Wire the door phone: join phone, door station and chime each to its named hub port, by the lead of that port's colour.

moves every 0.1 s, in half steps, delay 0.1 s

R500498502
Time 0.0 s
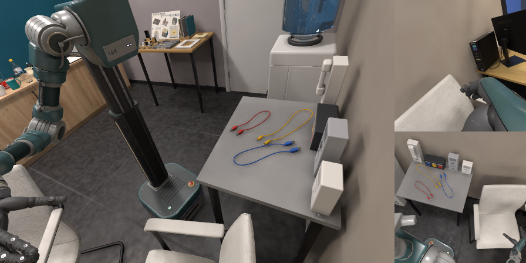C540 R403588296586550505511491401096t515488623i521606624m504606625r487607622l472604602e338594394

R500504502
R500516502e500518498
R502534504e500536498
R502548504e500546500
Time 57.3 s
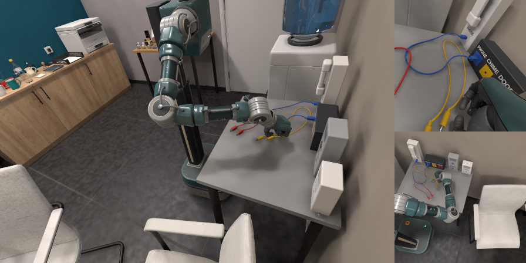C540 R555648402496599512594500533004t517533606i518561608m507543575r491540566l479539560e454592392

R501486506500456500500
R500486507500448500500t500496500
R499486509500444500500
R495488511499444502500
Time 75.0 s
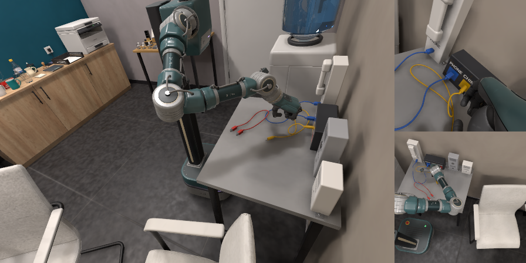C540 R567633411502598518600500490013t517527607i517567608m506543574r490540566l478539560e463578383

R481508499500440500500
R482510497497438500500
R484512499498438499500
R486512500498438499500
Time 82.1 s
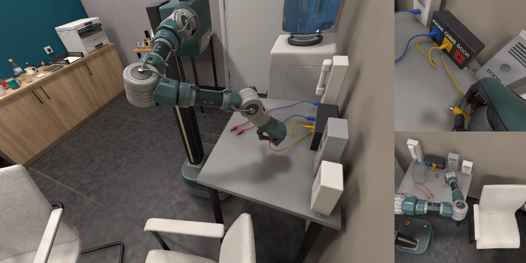C540 R544637382489598515597513479000t518536605i519556607m507545562r490543556l478542551e448558380

R494506449499564504500
R495508448500564503500
R495510448502562504500t504522486i505478483
R498512447502562504500
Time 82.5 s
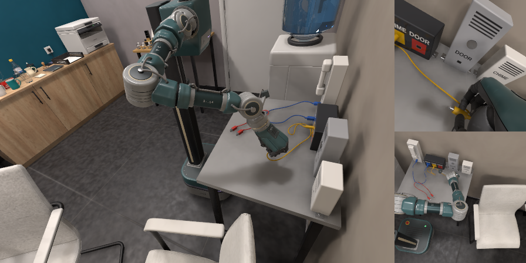C540 R543639369495598520574517435000t518536605i519556607m507545562r490543556l478542551e449559380

R501512447500562503500e520522499
R503512446502562501500e524526500
R505512447502562501500
R505516450503562502500
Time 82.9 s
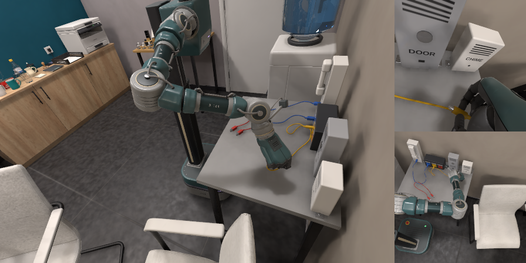C540 R544641359502598522543519412000t518536605i519556607m507545562r490543556l478542551e452563380

R510514451503562502500
R513514453503562502500
R516516455503562500500
R520516460503562500500
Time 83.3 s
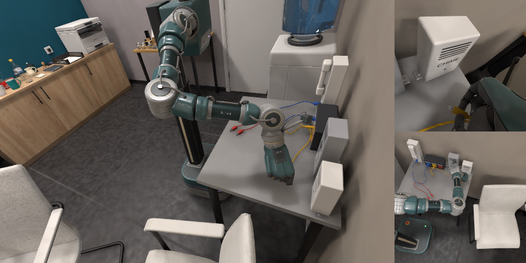C540 R546645348511597522500522402000t518536605i519556607m507545562r490543556l478542551e460572381

R522514464503560500500
R524510473503552500500
R521508480500544500500
R517506490500534500500
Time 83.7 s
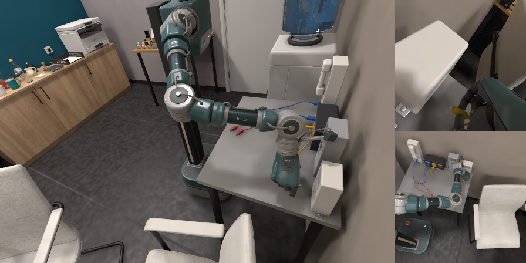C540 R552648340521596517458525413000t518536605i519556607m507545562r490543556l478542551e475581385

R511504495500524500500
R506500499
hold
hold
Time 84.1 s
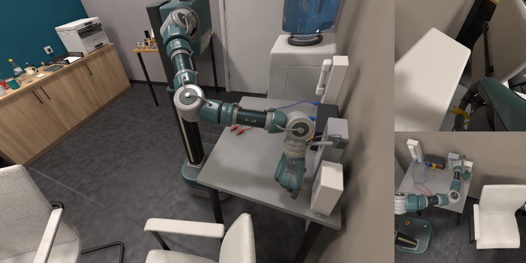C540 R554649339523596515449525418000t518536605i519556607m507545562r490543556l478542551e479583386

R513498492
R525500486
R525500488
R513498495
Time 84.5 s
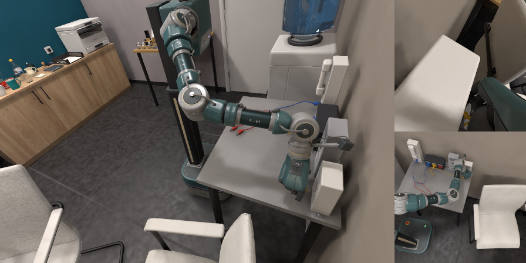C540 R557649337523596515449525418000t518536605i519556607m507545562r490543556l478542551e483583386

R505496496
R506498499
R508498499
R508498499
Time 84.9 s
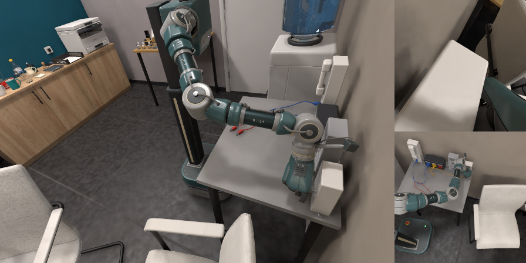C540 R559649336522596515449525417000t518536605i519556607m507545562r490543556l478542551e486583387

R508498499
hold
hold
hold
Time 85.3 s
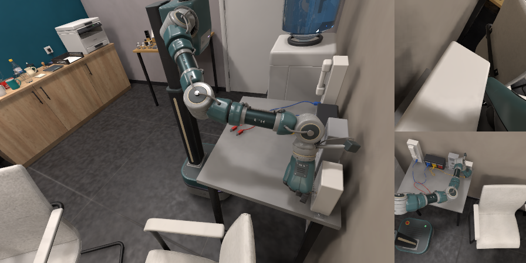C540 R559649336522596515449525418000t516536605i519556607m507545562r490543556l478542551e487583387

R509496501500504497500
R513496499498506496500t506522487i505478482
R516496499499506494500
R521496498497506493500
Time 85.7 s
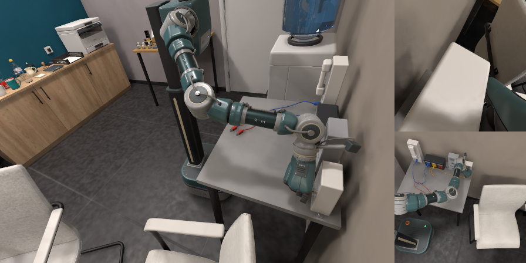C540 R560649335524596513447525419000t516536605i519556607m507545562r490543556l478542551e488584388

R526496498496506492500
R528494498496504492500t506522486i505478484
R531494497497502493500
R532494496497502493500
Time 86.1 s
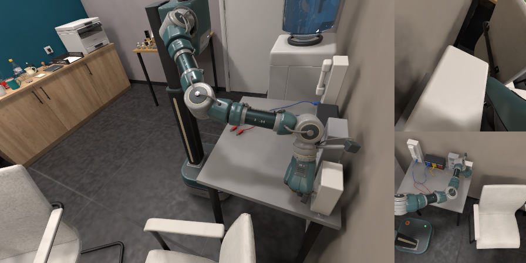C540 R561649335528595510444525421000t511537604i519556607m507545562r490543556l478542551e488584388

hold
R527494499
hold
hold
R524494504499498497500
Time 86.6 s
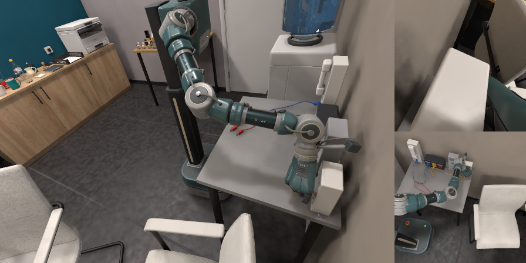C540 R562649334530595509444525421000t509538603i519556607m507545562r490543556l478542551e489585389

R524494507499498494500
R526494511497498493500
R529494511497498493500
R532494510e519494501
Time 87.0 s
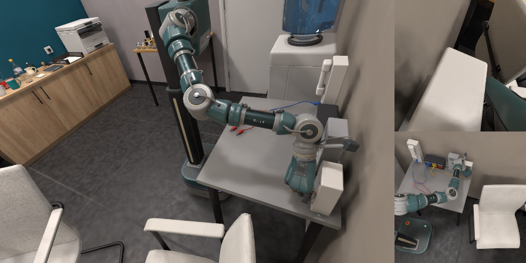C540 R562649334532594507443525421000t509538603i519556607m507545562r490543556l478542551e487585388

R535494510
R536494508
R539494507
hold
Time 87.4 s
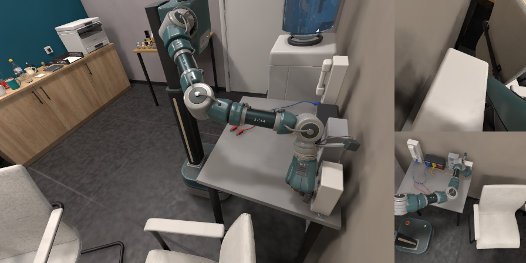C540 R563649334533594507443525422000t510538603i518557608m507545562r490543556l478542551e488584388

hold
R517496507
R504498505
R495498504
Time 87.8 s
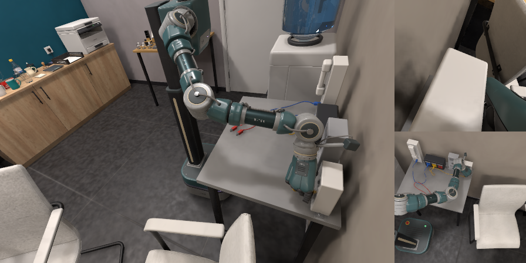C540 R563649334533594507444526421000t511538604i518557608m507545562r490543556l478542551e488584388

R492498504
hold
R498498506
hold
